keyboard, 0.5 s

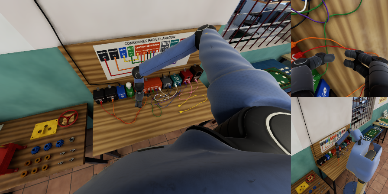R -52 801 500, -1 100 -1, -23 -1 -97, 24, tips 0 -24 159, 15 23 160, -15 23 160. Base. Head -20 54. Camera 880, 0 81 58, 100 0 0

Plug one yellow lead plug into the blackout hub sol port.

> d137 w5 q18
